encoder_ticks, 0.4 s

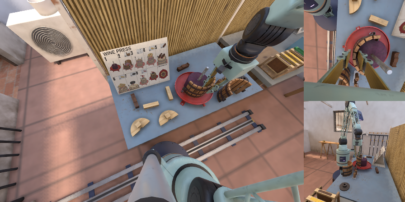R joints -27 20 133 1 26 -132, 493 237 920, 0 1 -100, 38 92 1, 32. Torso joints 37. Base. Head 45 66. Camera 23 252 1443, 29 29 -91, 70 -71 0
1743,2277,3565,2061,2344,550,32,37,0,0,2048,2556,2797

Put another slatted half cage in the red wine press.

1743,2226,3536,2059,2423,553,32,37,0,0,2048,2556,2797
